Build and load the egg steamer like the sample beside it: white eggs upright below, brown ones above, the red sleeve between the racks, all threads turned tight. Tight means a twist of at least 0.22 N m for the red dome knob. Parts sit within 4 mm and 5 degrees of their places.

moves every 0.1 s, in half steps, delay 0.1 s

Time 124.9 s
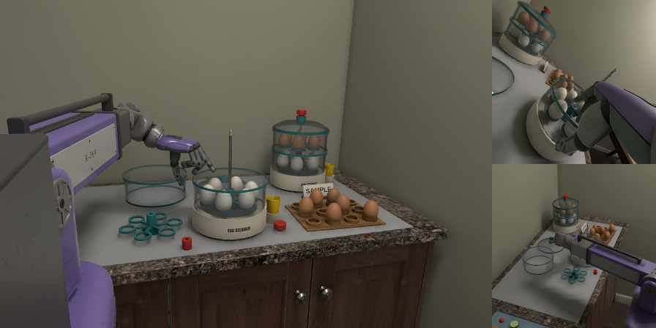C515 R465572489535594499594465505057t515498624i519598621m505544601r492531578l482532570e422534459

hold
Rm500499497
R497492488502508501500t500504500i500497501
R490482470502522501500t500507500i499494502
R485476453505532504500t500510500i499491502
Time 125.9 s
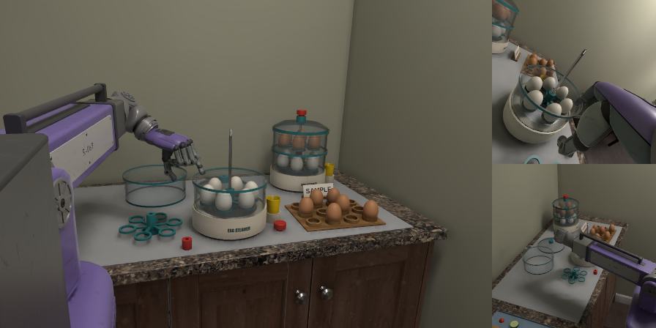C515 R460567473528596498591473469037t515510622i515588622m506536587r492531578l482532570e421528454

R493512447520536507500t500506500i500490501
R495522451522534507500t500504500i500489500
R497530455524534505500t500504500i500491500
R499536459523532503500t500505500
R502542464522534501500t500505500i499500500
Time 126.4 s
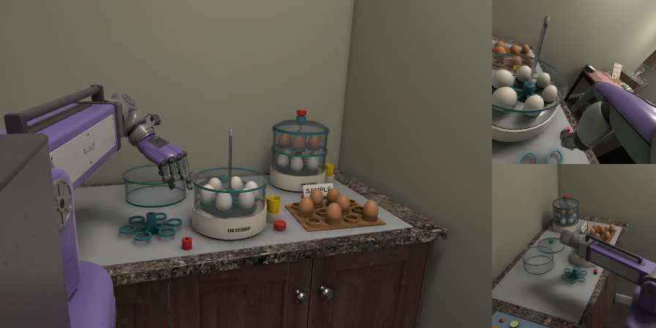C515 R459572462525596510579486440022t515518622i515574623m506536587r492531578l482532570e423530446

R504544465522534501500t500500499i499499500
R506548469520534500500t500500499i500499500
R506548469520536497500t500501500i500498500
R510550470517536498500i501500500
R513550470512538497500i500501500
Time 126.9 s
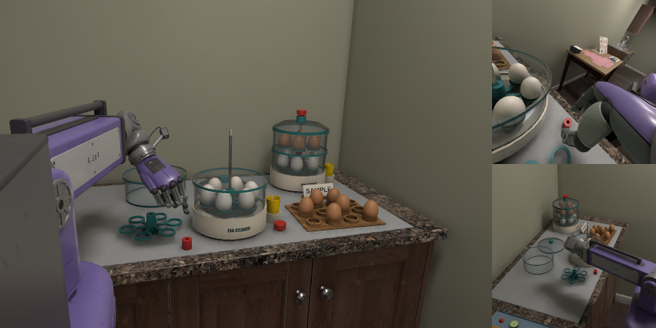C515 R460584455530594518558497419019t515521622i515573623m506536587r492531578l482532570e426538441

R516548472510536497500t500501500i500501500
R514542475507534498500
R512530481503526500500
R507516490
R502504497
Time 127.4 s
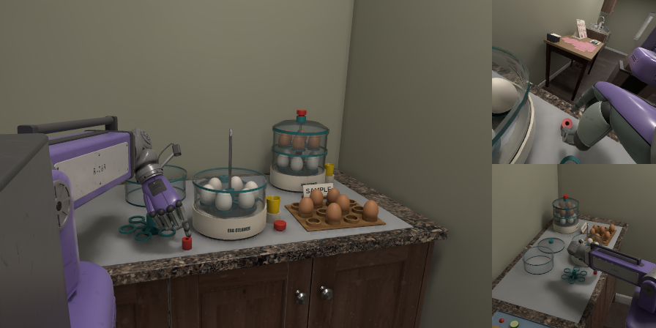C515 R463593450536592515537501407018t515522622i515573623m506536587r492531578l482532570e430545442

hold
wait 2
R502518501
R502536501
R502544501
R500538500
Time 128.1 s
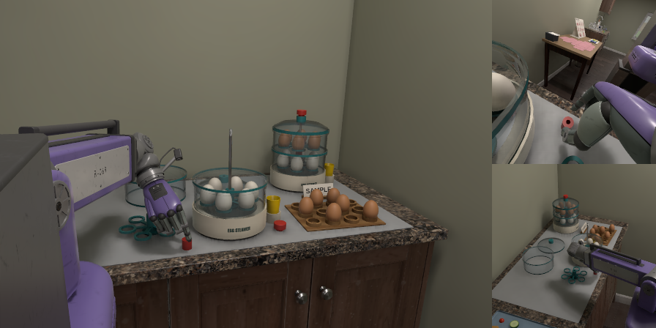C515 R463597450536592514537500407018t515522622i515573623m506536587r492531578l482532570e431550442

R501522498
R501508498500500500500
hold
hold
Rt500503500i500494500
Rt500507500i500493499
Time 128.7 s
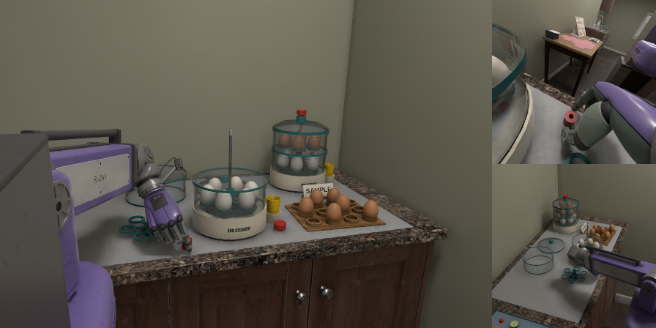C515 R463601450536592514537500407018t515522622i515573623m506536587r492531578l482532570e431552442

Rt500510500i500493499
Rt500509500i500495499
Rt500504500i500500501
Rt500500499i500502500
Rt500504498i501496499m500499498r500499497l501500499
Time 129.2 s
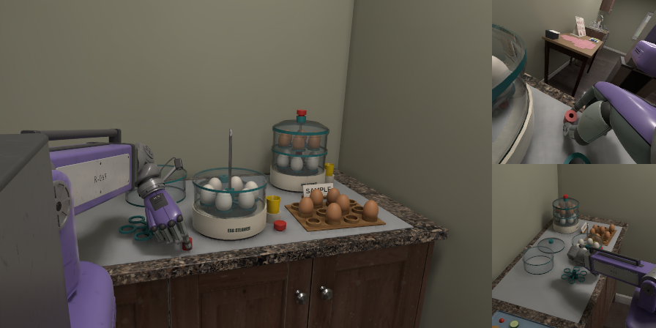C515 R463601450536592514537500407006t515530622i515567623m506536587r492531578l482532570e431552442

Rt501509497i501492499m501498496r500499496l502499496
Rt501511497i501490498m501498496r500499496
Rm500498496r500499496l502499496
R500494500m500498496r500499496l501499496
R500484500m500498496r500499496l501499496
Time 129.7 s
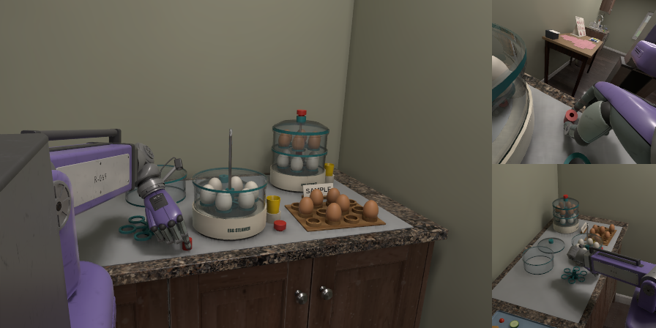C515 R463601450536592514537500407002t516532621i515565623m507534582r492530574l483531565e431552442

R502466501500498500500m500499496r500499496l501499496
R505450504500496500500m500499496r500499496l501500497
R511430508500490500500m500499496r500499496
R516410515501482498500m500499496r500499496l500501498
R521396521501474498500m500499496r500499496
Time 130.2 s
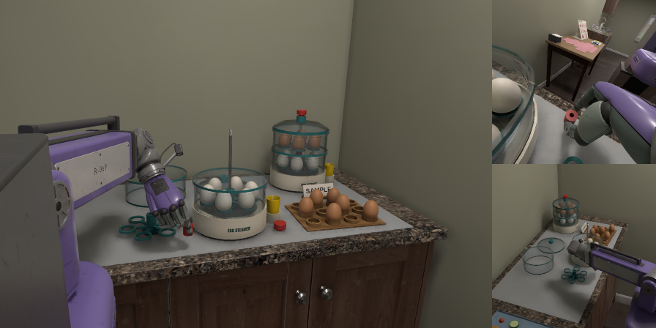C515 R464590451535592516541500409001t516532621i515565622m507532576r492528569l484530560e431545442

R525390524501472498500
R527388528498470499500m500500497r500500497l500501499
R529390532500470497500
R531394539500470497500
R534398544501470498500t500509497m500501498r499501498
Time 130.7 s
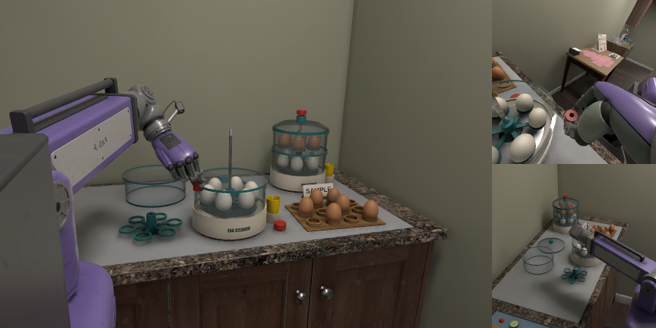C515 R470564458530592524561500421001t516532621i515565622m507532572r492528565l483531557e433524441

R537402551501470498500
R540404553501470498500
R543408556501472498500
R545412557501472498500
R543424556501474498500
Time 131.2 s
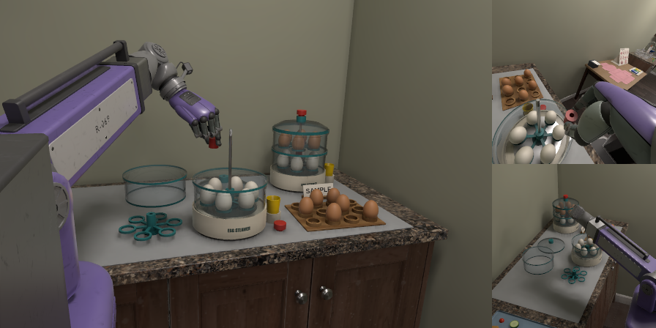C515 R479541471524592530578500438002t515532621i515565623m507533570r492529564l483531557e439505445

R538440549501478498500
R534458544501482498500
R529474537501486498500
R519494527501490498500
R512514514
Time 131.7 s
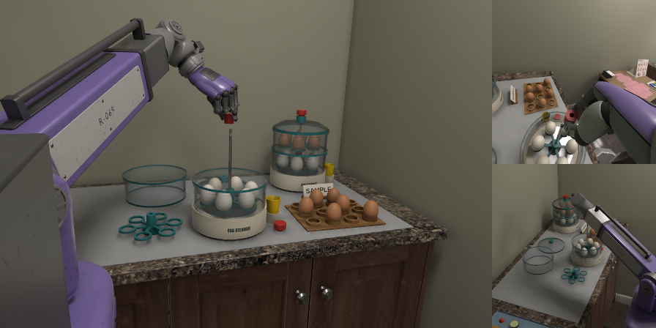C515 R487530482519592534587500452002t515532621i515565623m507533570r492529564l483531557e447494453

R503522502
R501516498
hold
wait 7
R500500500
R496500502
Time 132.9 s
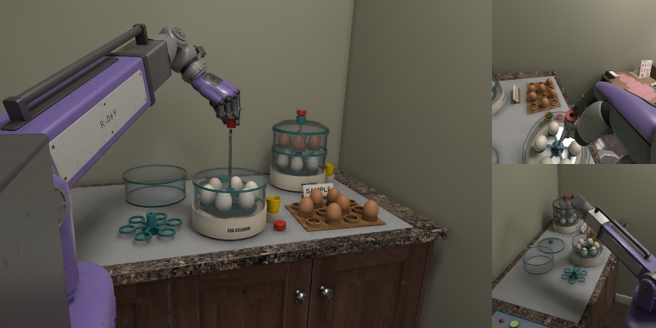C515 R488533483519592534588500452002t515532621i515565623m507533570r492529564l483531557e448497453

R496502502
R497502500
R500504500
R501504498
R501506498
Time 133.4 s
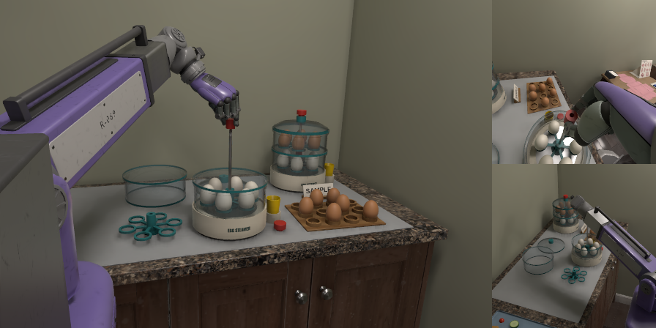C515 R487534483519592534588500452002t515532621i515565623m507533570r492529564l483531557e447497453

R501506498
R500506500
R500508500
R501510498
R500510497
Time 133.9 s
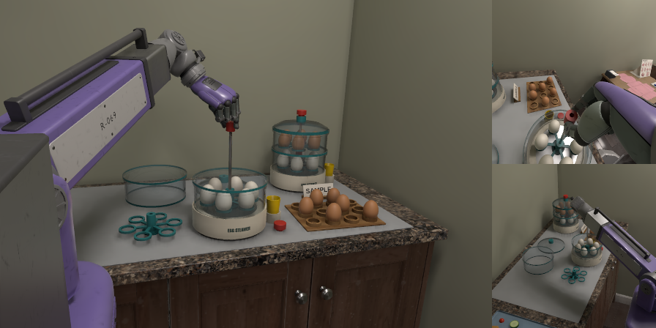C515 R487536483519592534588500452002t515532621i515565623m507533570r492529564l483531557e447499453

R500508497
R500508500
R500510500
R501510498
R501510498
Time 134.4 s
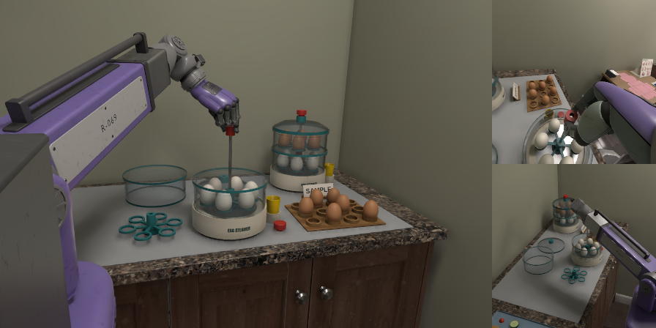C515 R487539483519592534588500452002t515532621i515565623m507533570r492529564l483531557e447501453

R501510498
hold
hold
R498500499
hold
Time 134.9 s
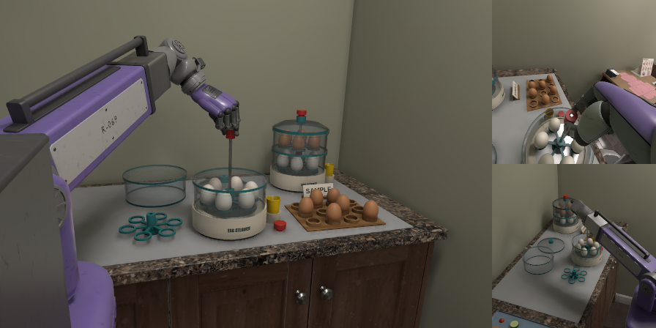C515 R487540483519592534588500452002t515532621i515565623m507533570r492529564l483531557e447503453

hold
R501530498
R501560498
R501586498
R501594498500498500500
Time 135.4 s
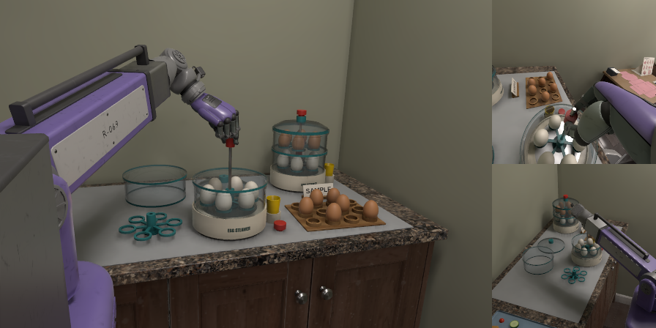C515 R487548483519592534588500452002t515532621i515566623m507533570r492529564l483531557e447507452

R501598498
R501594498
R498578499
R498560499
R498544499
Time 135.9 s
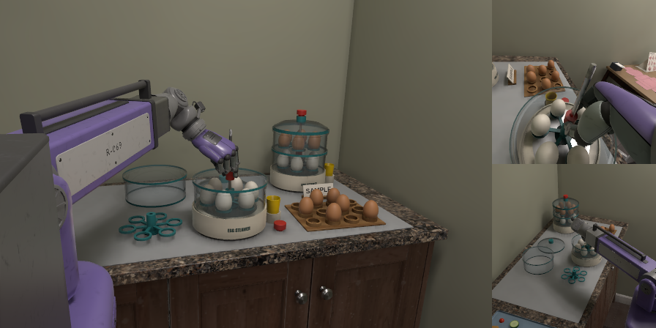C515 R487570483519592535588500453002t515532621i515566623m507533570r492529564l483531557e447526452

R501532498
R501518498
hold
hold
Rt501507498i501493499
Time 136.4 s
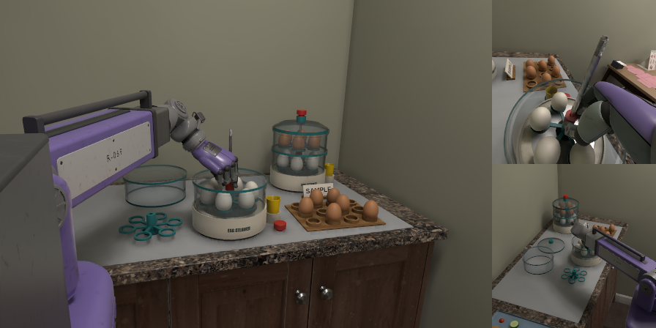C515 R487575483519592535588500453002t515532621i515565622m507533570r492529564l483531557e447531451

Rt500502500i500498500
Rt500499500i500501500r500500501
Rr500500501
Rt500499500i500501500r500500499
Rt500499500r500500499
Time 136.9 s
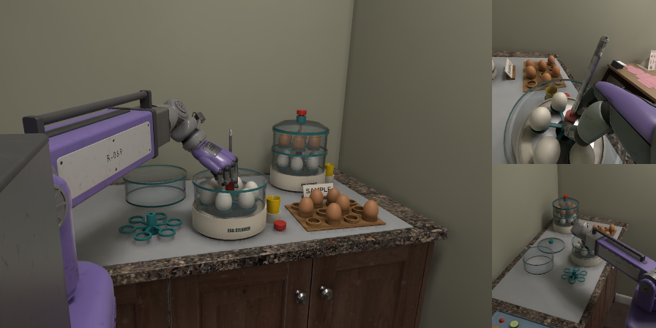C515 R487575483519592534588500453004t515531622i515567623m507533570r492528565l483531557e447531451

Rt500497500i500503500
Rt500493500i500506500m500500504r500500503l500500503
Rt500493500m500501505r500501505l500500504
Rm500502511r500501505l500500509
R501496498t500497500i500501500m500501506l500499507
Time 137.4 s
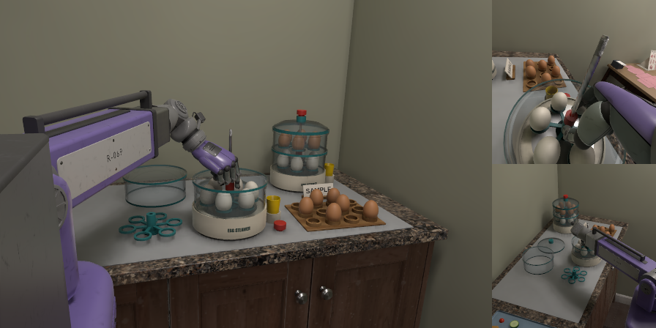C515 R487575483519592534588500453015t515524622i515573623m507533576r492529570l483531562e447531451

R501480498m500500507r500501503l500501507
R498462496m499501506r499501503l500501506
R491454486r499501503l500502505
R483458472r499501503l500501502
R473468459m500501502r500501502l500501502
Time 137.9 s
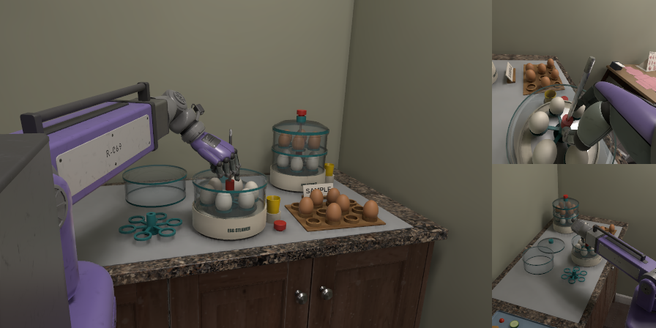C515 R486569482519592534588500453017t515522622i515573623m506534584r491531576l482532569e446527451

R462476454500502500500m500502502
R444484462r500500501
R425488476500504500500
R407494487503506500500
R394502490503506500500
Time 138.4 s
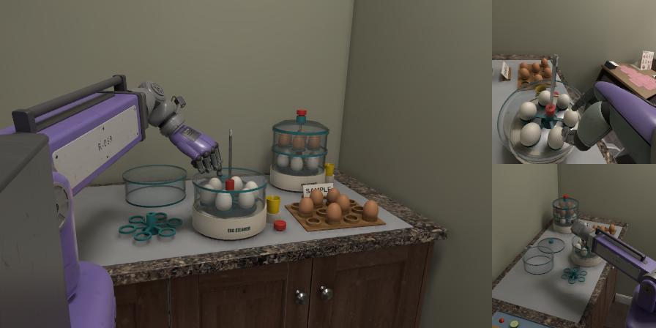C515 R474564473520592534587500451018t515522622i515573623m506536587r491532578l481532570e437523442

R390522489503506500500
R394540490503506500500
R403562492503506500500
R415574493503504500500
R429574494
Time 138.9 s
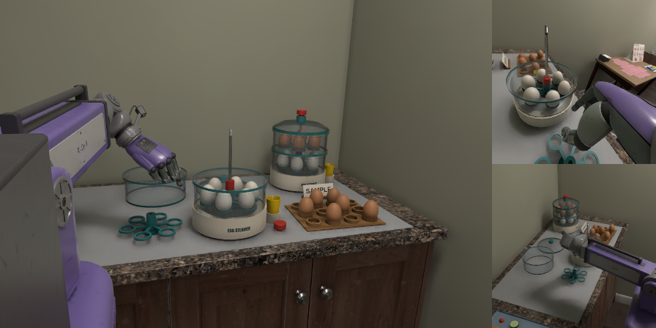C515 R449572471523590536585500447018t515522622i515573623m506536587r491531578l481532570e417528440

R442566494502502501500
R456552494
R469540494
R485522496
R494508498
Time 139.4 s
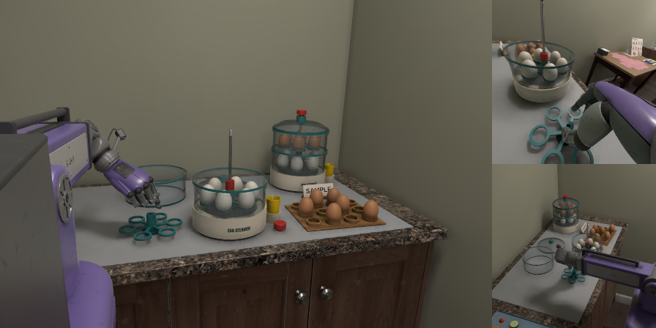C515 R438586470524590537584500446018t515522622i515573623m506536587r491531578l481532570e406540440

R500500500500500500500
hold
hold
R503520500
R503538500
R503548500
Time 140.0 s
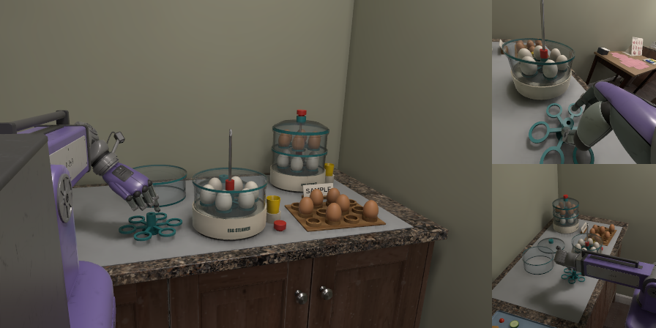C515 R437589470524590537584500446018t515522622i515573623m506536587r491531578l481532570e405542440

R501538498499502502500
R501522498
hold
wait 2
Rt500503500i500498500
Rt500506500i500495500
